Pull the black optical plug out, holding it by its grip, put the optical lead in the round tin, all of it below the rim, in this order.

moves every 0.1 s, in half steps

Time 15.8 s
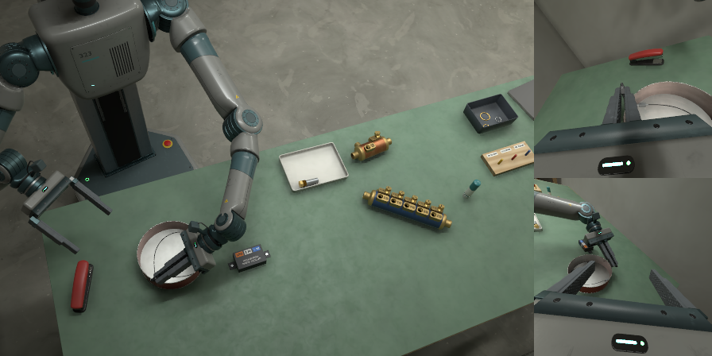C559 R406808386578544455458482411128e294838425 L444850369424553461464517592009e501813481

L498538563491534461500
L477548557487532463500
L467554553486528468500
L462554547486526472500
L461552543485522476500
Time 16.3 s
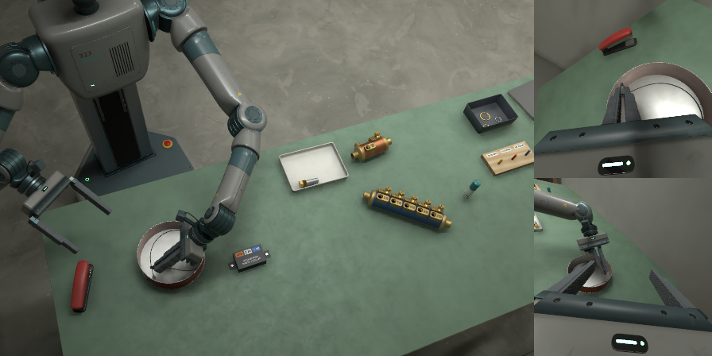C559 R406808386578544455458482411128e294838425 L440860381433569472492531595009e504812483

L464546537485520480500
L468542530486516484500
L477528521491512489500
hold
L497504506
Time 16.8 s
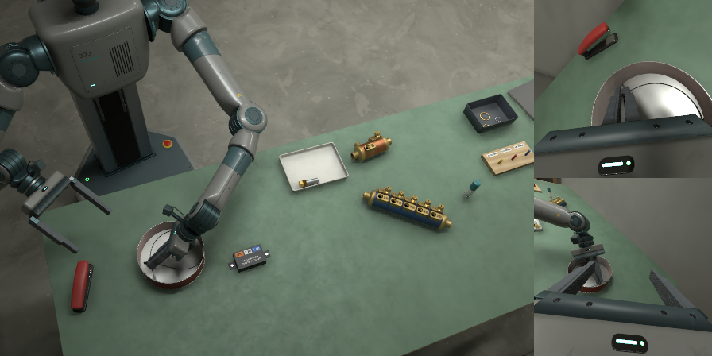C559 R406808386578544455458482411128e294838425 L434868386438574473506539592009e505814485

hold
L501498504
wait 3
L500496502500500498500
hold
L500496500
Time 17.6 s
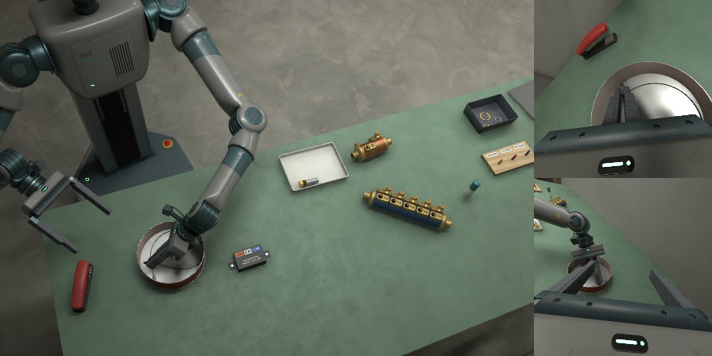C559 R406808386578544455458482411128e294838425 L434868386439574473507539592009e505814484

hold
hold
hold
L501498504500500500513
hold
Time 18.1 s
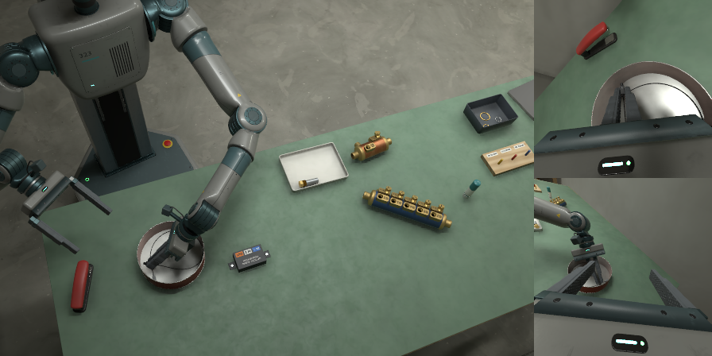C559 R406808386578544455458482411128e294838425 L434868386439574473507539592022e505814484

hold
hold
L500496502
L507488505
L515476508
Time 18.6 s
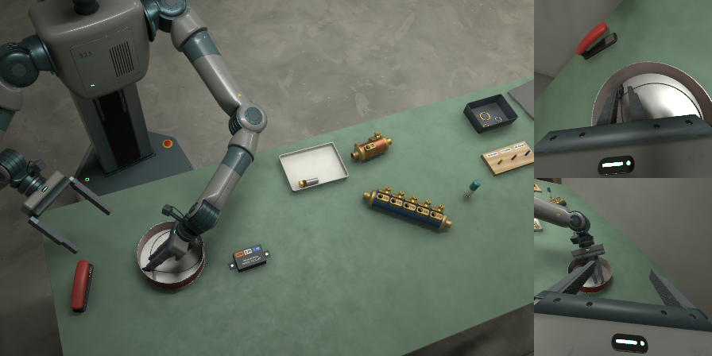C559 R406808386578544455458482411128e294838425 L434867386439574473507539592022e505814484

L526462513
L532448516
L537432519
L539418519498500500528
L539408519
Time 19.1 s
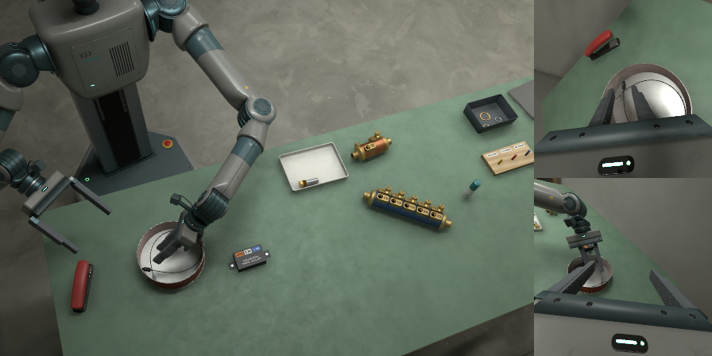C559 R406808386578544455458482411128e294838425 L441855389439574473507539592050e511808488

L537400519500500502540
L533400518
L528404516
L520428512500502500500
L511458509
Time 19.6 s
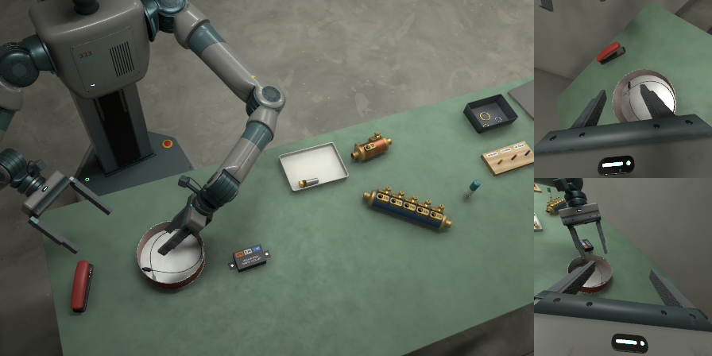C559 R406808386578544455458482411128e294838425 L447836392439574473507539592080e518798490

hold
hold
L500498502
hold
hold
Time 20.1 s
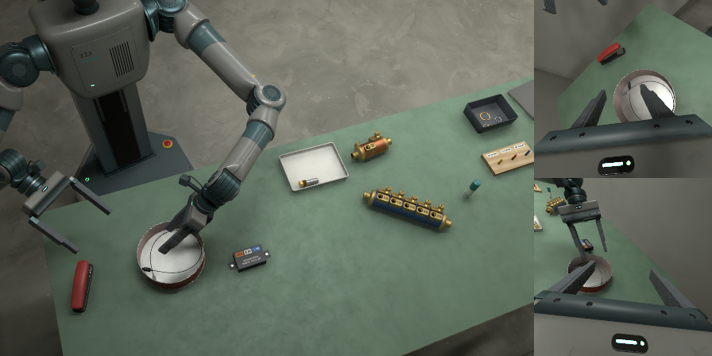C559 R406808386578544455458482411128e294838425 L448835392438574473507539592080e518797490

hold
hold
hold
hold
hold
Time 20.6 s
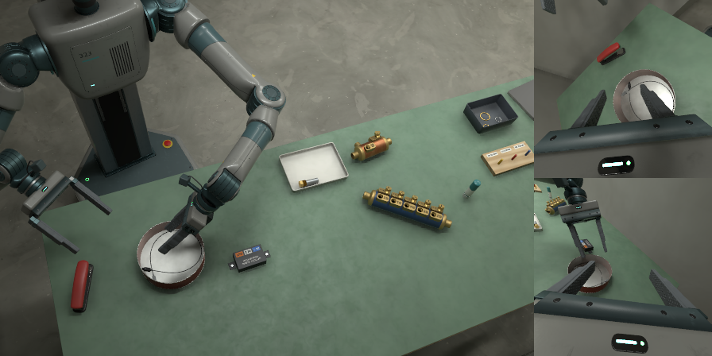C559 R406808386578544455458482411128e294838425 L448835392438574473507539592080e518797490

done
